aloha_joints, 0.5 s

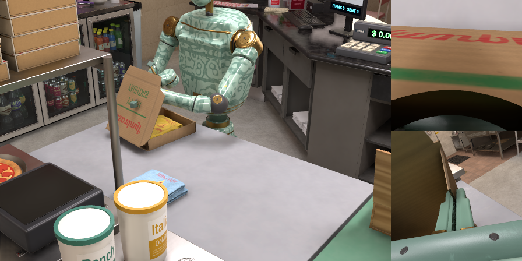R joints 31 13 -60 120 -19 -113 109, 493 -105 1045, 95 -31 -6, -32 -93 -17, 2. L joints 54 10 -64 85 46 -103 79, 577 44 875, 57 7 -82, -16 -97 -20, 59. Torso joints 342. Base. Camera 1730 1556 1810, -64 -64 -43, -70 71 -1
[0.946, 0.175, -1.112, 1.477, 0.808, -1.798, 1.374, 0.54, 0.536, 0.234, -1.044, 2.102, -0.333, -1.966, 1.897, 0.02, 0.342, 0.000, 0.000, 0.000]

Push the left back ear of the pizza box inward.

[0.899, 0.165, -1.158, 1.498, 0.633, -1.806, 1.508, 0.55, 0.550, 0.307, -1.045, 2.197, -0.247, -1.923, 1.801, 0.00, 0.341, 0.000, 0.000, 0.000]
